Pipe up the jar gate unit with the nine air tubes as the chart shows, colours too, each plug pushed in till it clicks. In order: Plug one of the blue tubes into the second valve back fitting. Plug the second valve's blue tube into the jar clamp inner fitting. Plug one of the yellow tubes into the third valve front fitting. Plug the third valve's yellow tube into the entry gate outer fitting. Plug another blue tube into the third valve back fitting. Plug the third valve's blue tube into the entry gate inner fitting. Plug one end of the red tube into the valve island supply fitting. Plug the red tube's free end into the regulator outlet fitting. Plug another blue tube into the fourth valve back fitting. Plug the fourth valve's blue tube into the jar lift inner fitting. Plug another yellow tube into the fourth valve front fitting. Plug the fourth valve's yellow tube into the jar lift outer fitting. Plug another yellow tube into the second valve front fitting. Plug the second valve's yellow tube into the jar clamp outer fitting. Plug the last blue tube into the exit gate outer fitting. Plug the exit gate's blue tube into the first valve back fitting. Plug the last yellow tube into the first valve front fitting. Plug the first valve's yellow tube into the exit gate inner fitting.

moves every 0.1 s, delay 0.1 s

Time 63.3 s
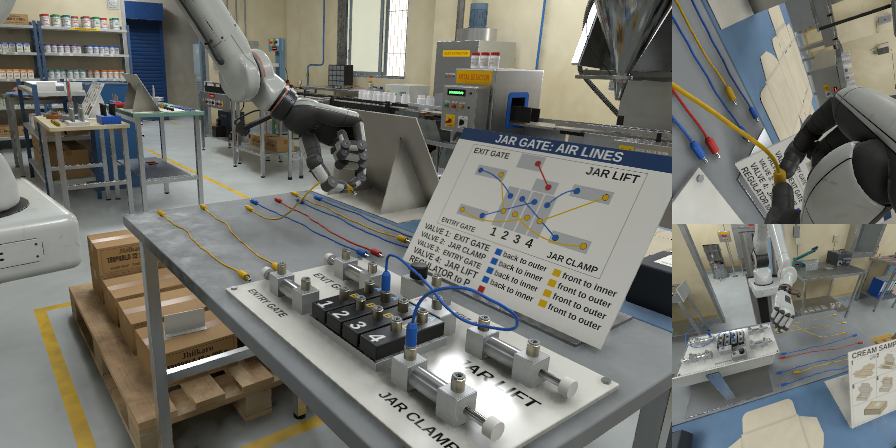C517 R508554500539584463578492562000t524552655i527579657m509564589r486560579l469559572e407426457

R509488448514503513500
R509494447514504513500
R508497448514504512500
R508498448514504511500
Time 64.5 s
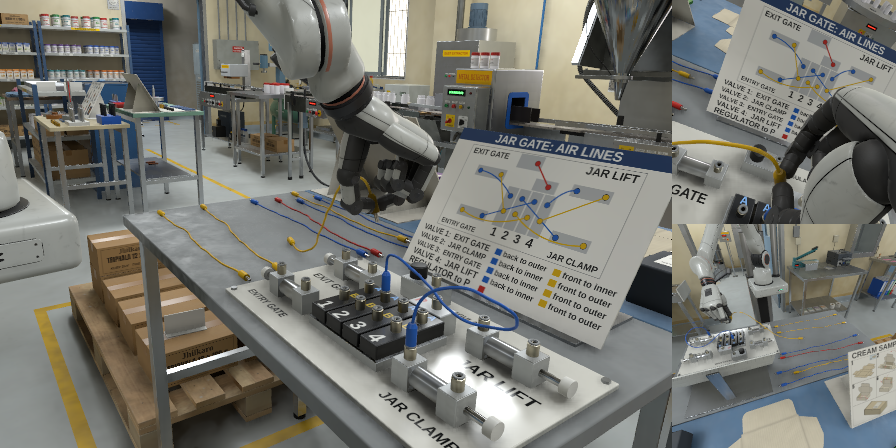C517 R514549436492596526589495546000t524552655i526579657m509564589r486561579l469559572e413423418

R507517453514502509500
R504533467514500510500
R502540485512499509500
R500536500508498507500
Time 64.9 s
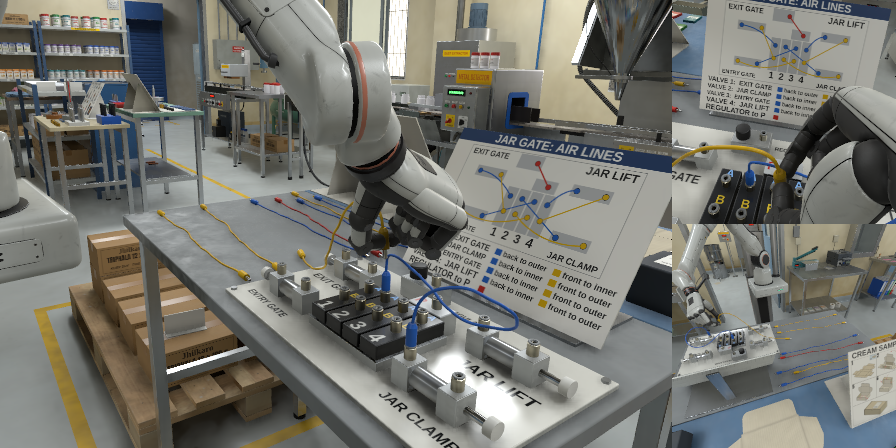C517 R516559419480586547590498543000t524552655i526579657m509564589r486561579l469559572e427435402

R499522507504498504500
R499509505501499502500
hold
hold
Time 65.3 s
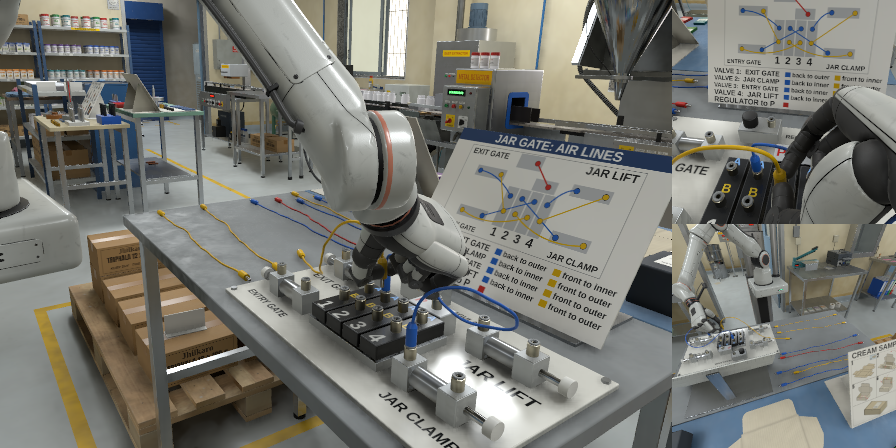C517 R516567421474582551589501545000t524552655i526579657m509564589r486561579l469559572e436445398

Rt504520490i504481488m500500499r499501499
Rt503515492i503485491m500501498r499501498l500501499
R499499501t502511495i502489494
R498499502
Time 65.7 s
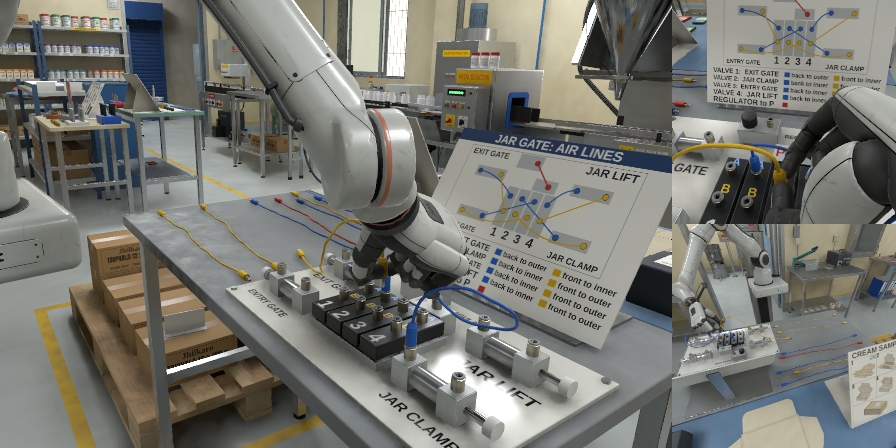C517 R516567421474582551589500545000t524551655i526579657m509565588r485562578l468560571e436445398

R498500502m500499501l501500501
Rr500500501l501499501
hold
hold
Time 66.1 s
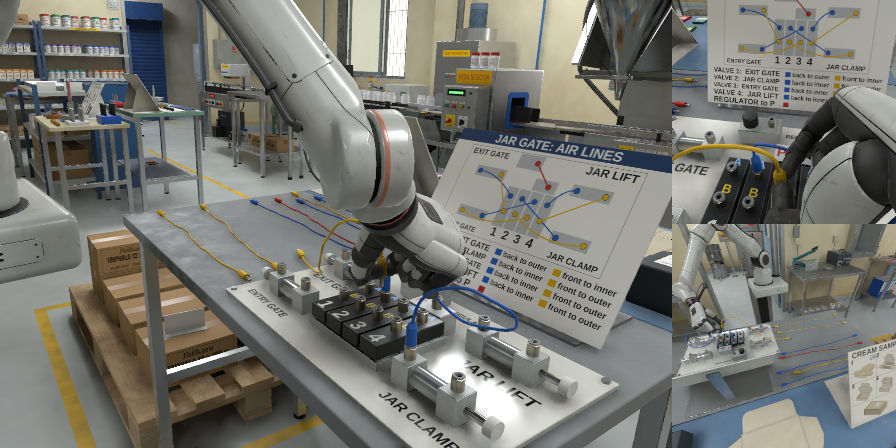C517 R515567421474582551589500545000t524551655i526579657m509564588r485562579l468560572e436445398

hold
hold
R497508501501500501500
R495516501502500502500
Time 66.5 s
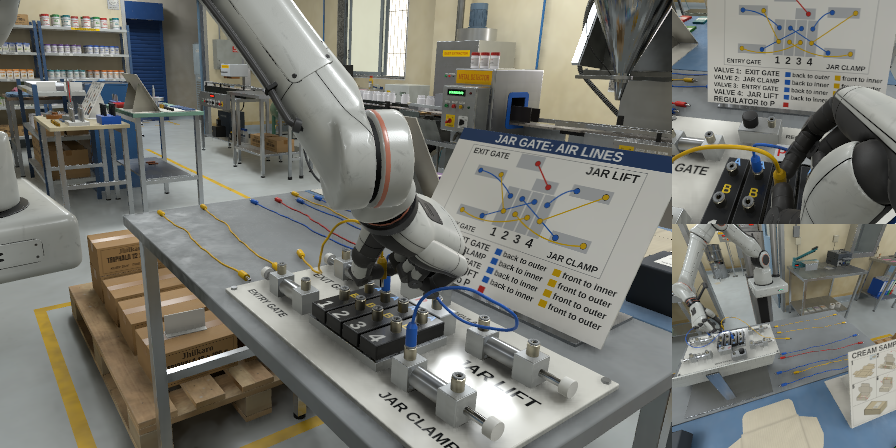C517 R515567421474582551589500545000t524551655i526579657m509564588r485562579l469559572e436445398

R496516501502500502500t502513494i503487493
R498510500t502512495i502488494
R499506500t502514493i502486492m500500501
R499505501t502514494
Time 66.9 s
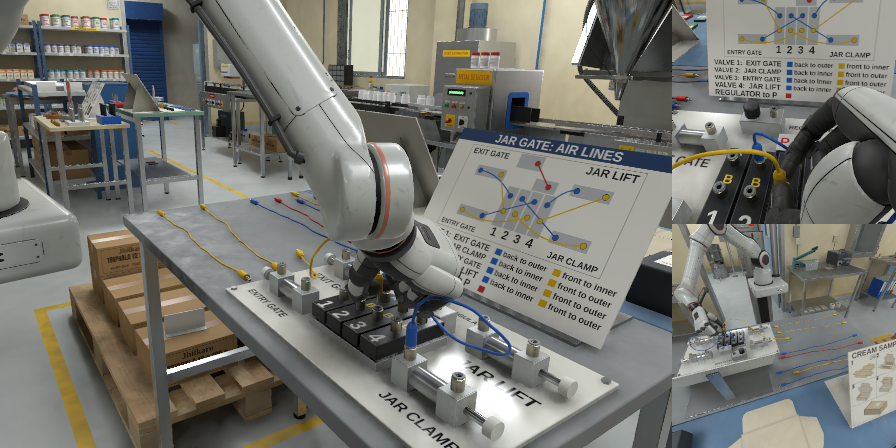C517 R514573421472580553589502545000t524551655i526579657m509564588r485562579l469559572e439449397

R499504501t502512495i502488494
R499503501
hold
hold
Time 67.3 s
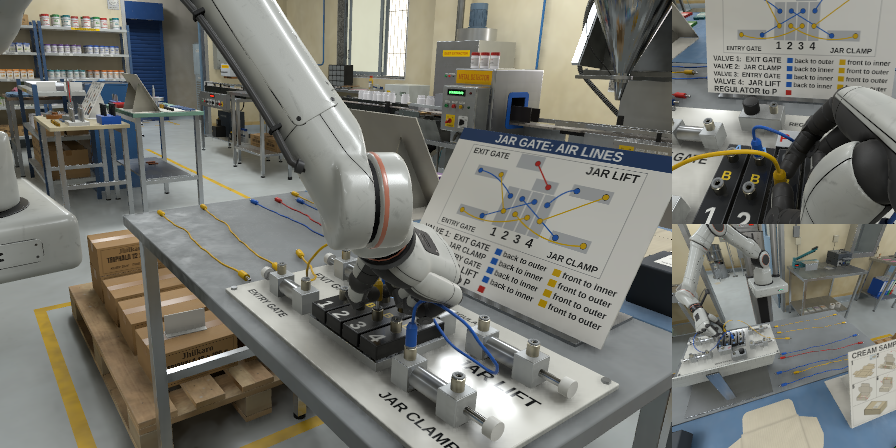C517 R514575422472580553589502545000t524551655i526579658m509564589r485562579l469559572e439451396

R499499500
hold
hold
R499502500
R499505500
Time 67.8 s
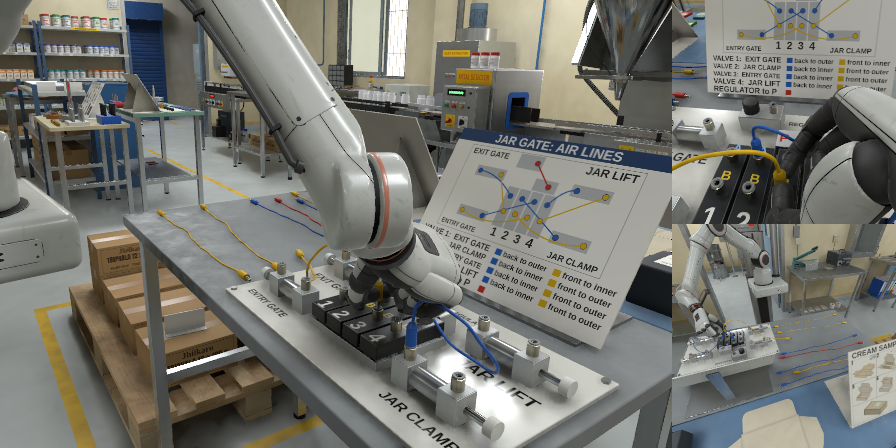C517 R514575421472580553589502545000t524551655i526579658m509564589r485562579l469559572e440451396

R498507500t502513494i503486493
R498509500t502516492i503484491
R498511500t503518491i504482489
R497511500t503520490i504480488
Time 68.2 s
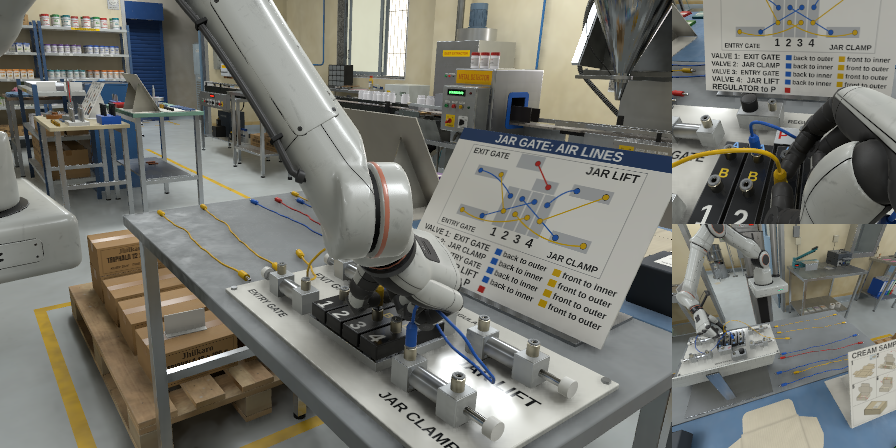C517 R515577421472580553589501545000t525551655i526579657m509564589r485562579l469559572e441453396

R497510501t502522489i504478487
Rt502525487i505477485
hold
hold
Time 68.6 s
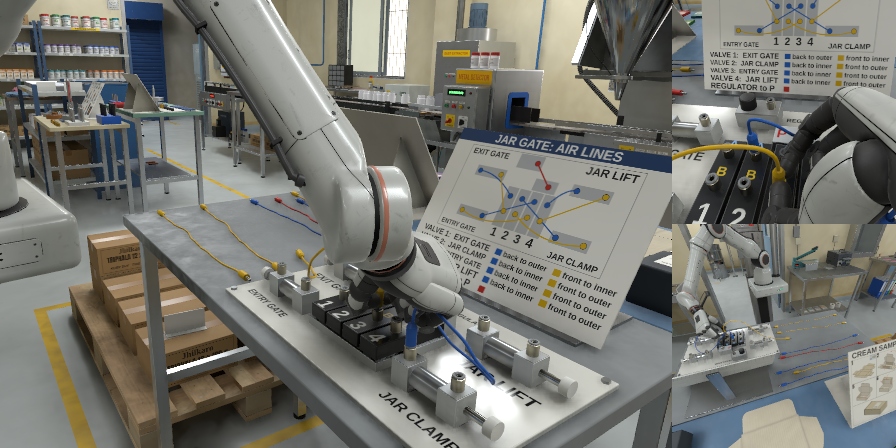C517 R515578421472580553589501545000t527551655i527579657m509564589r485562579l469559572e441453395

hold
hold
R498502500
R499495500
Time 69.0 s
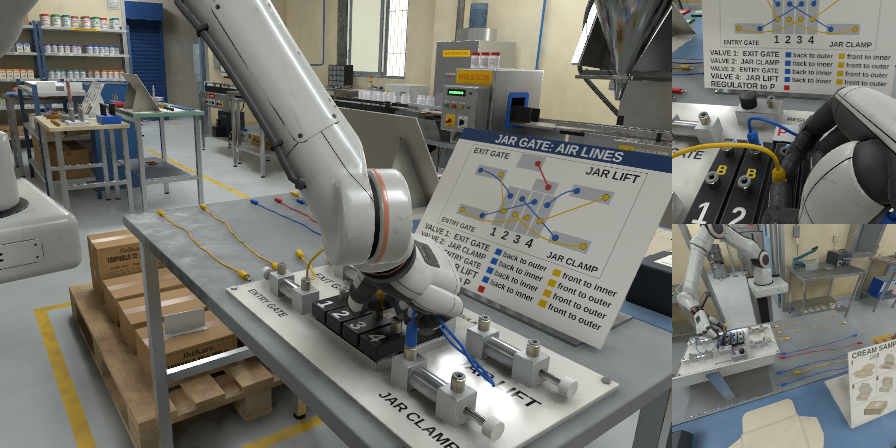C517 R515579421472580553589501545000t526551655i526579657m509564589r485562579l469559572e441453396

R499493500
R500491500
hold
hold
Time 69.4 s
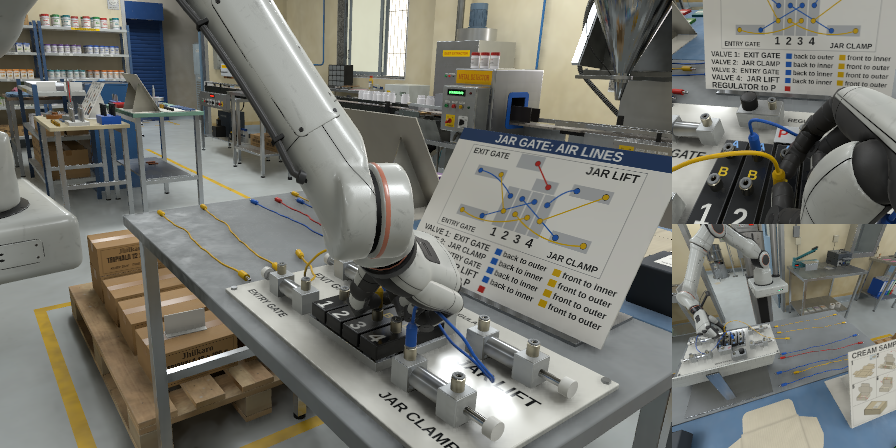C517 R515577421472580553589502545000t524552655i526579658m509564589r485562579l469559572e440452396

Rt504525486i505476485
hold
hold
hold
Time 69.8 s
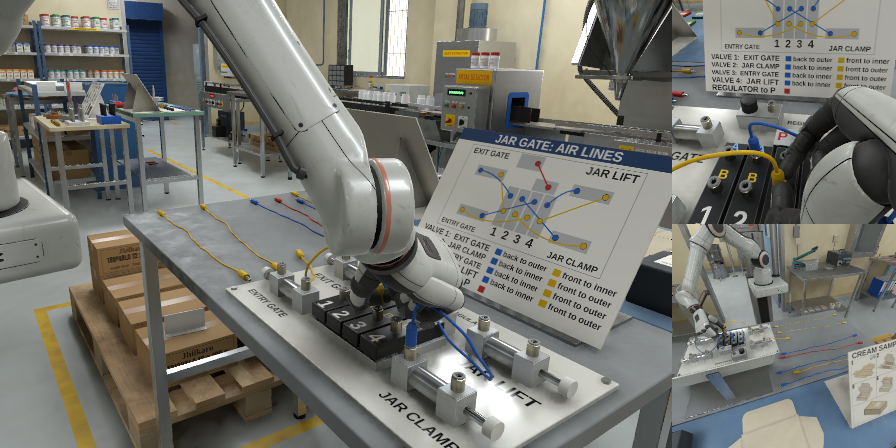C517 R515576421472580553589502545000t524552656i526578658m509564589r485562579l469559572e440452396

hold
R498502500
R496506501
R496510501
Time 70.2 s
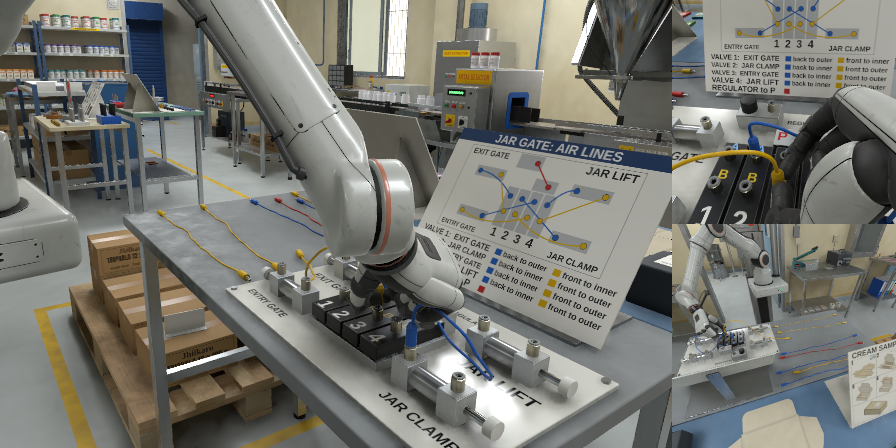C517 R515577421472580553589501545000t524552656i526578658m509564589r485562579l469559572e440452396

R497513501
R497513501
R496509501
R496509501
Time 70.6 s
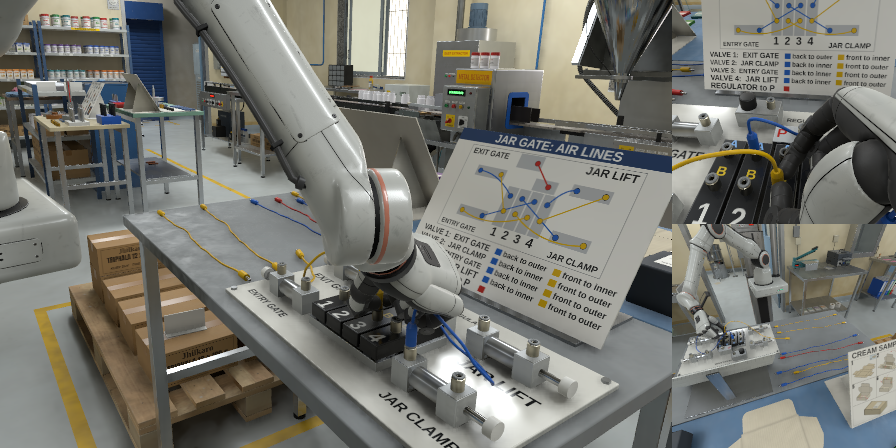C517 R515578421472580553589501545000t525552655i526578658m509564589r485562579l469559572e441453395

hold
hold
R498503501
R499498501
R499496501
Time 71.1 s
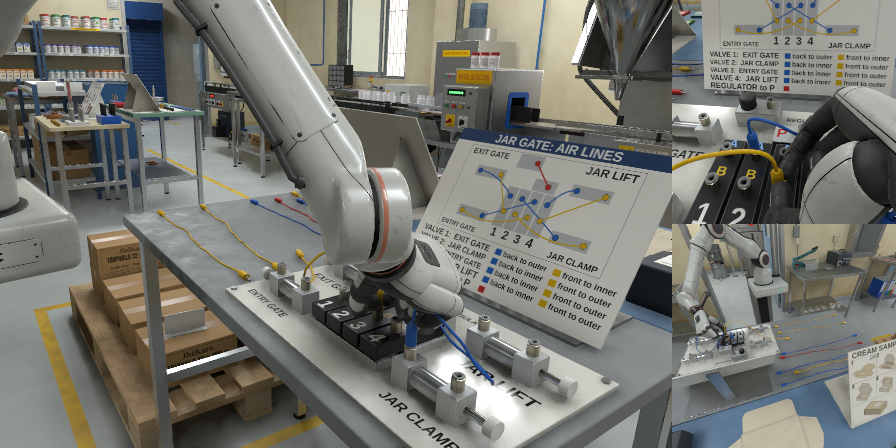C517 R515578421472580553589501545000t525552655i526578658m509564589r485562579l469559572e441453395

R499494501501500500500t503524486i505477485
Rt503525486i505476484
Rt504526485i506475483
hold
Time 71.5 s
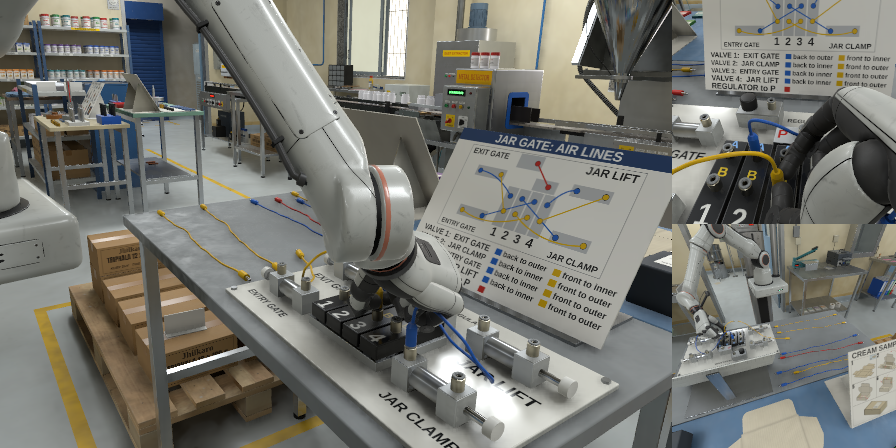C517 R515578421472580553589501545000t524552656i526578658m509564589r485562579l469559572e441453396

hold
hold
hold
hold
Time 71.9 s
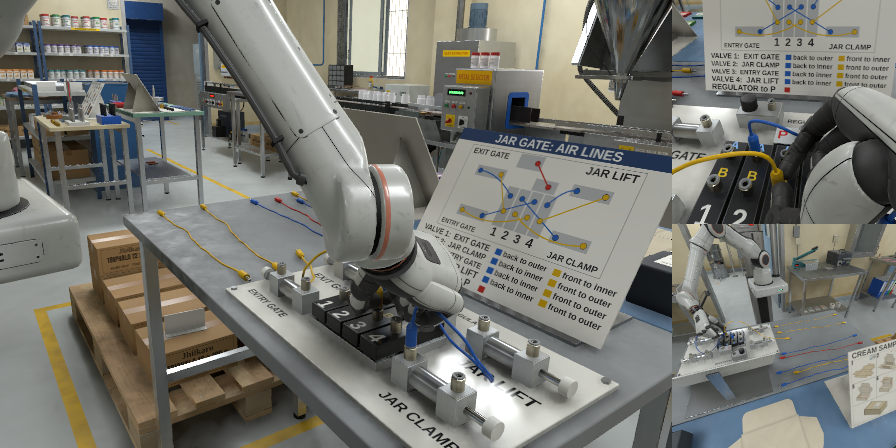C517 R515577421472580553589501545000t524552656i526578658m509564589r485562579l469559572e441453396

hold
R498502501
R497507501499500500500
R497510501
R496511501
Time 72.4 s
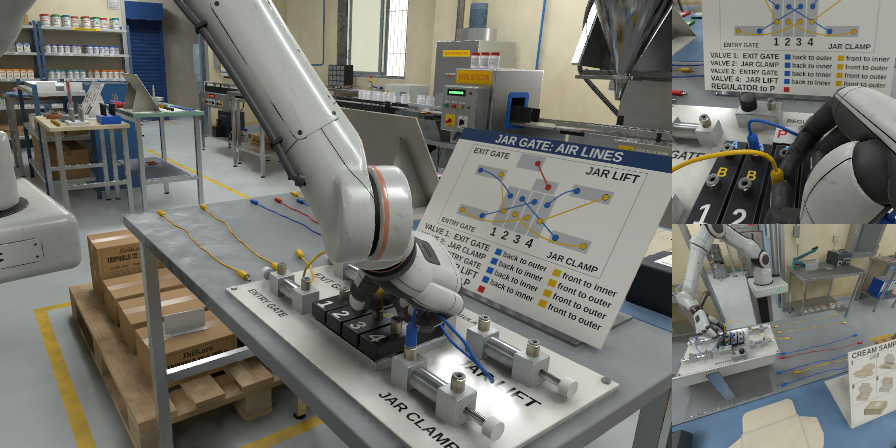C517 R515578421472580553589501545000t524552656i526578658m509564589r485562579l469559572e441453396

hold
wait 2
R497506501t503524487i505478486m500500501r500499501l501499501
R498503501500500500500t501511493i502491492m500500503r500497504l501498505
R499501501t500497498i500506498m499499508r500499507l502497510
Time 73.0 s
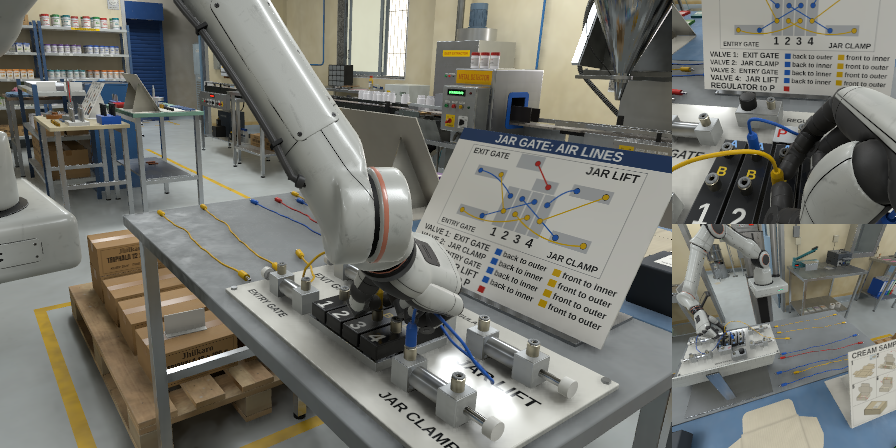C517 R515578421472580553589501545000t525552656i526578658m509564589r486561580l469559572e441453396

R499499501t500492499i499511499m499498509r500498508l501498506
R500495500t499491500i498513500l500499503
R499490499i499507501m500500503r500500503l500500503
R499479498t500498500m500500503r500500503
